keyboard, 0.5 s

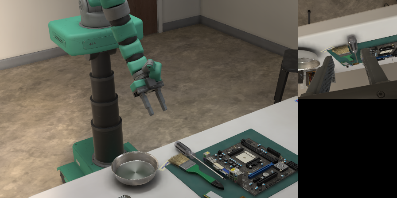R 4 739 1322, 37 73 -58, 84 0 54, 46. Camera 846, -2 46 89, 100 4 0

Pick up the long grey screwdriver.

> d11 f4 s3 k1 l1
